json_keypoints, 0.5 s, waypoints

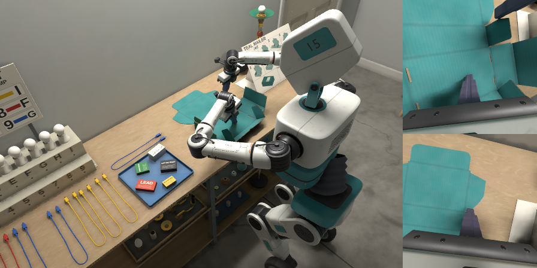R 641 -136 809, 21 0 -98, 1 -100 0, 0. L 474 -27 766, 12 -42 -90, -5 -91 41, 0. Base. Camera -308 919 1858, 54 -48 -69, -71 -71 -6
{"right": {"points": [615.5, -135.6, 926.0, 640.5, -125.8, 808.6, 640.7, -145.8, 808.7]}, "left": {"points": [458.7, 23.5, 874.6, 473.0, -35.6, 770.6, 474.0, -17.4, 762.4]}, "base": [0.0, 0.0, 0.000]}

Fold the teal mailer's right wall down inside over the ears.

{"right": {"points": [556.6, -136.1, 963.3, 581.4, -125.1, 846.0, 581.5, -145.2, 845.9]}, "left": {"points": [457.0, 22.8, 865.2, 470.3, -35.5, 760.7, 471.2, -16.9, 752.4]}}
